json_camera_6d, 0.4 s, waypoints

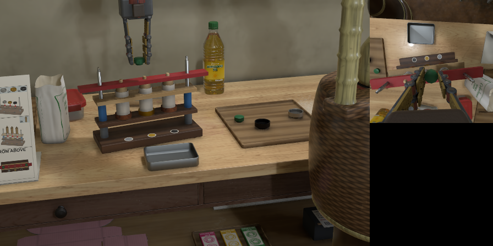R -137 -196 1659, 3 92 38, -96 13 -24, 32. Camera 742, -3 -92 -39
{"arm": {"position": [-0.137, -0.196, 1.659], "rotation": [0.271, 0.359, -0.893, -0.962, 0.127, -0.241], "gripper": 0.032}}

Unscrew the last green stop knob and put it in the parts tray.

{"arm": {"position": [-0.010, -0.129, 1.692], "rotation": [0.025, 0.374, -0.927, -0.999, 0.040, -0.011], "gripper": 0.022}}
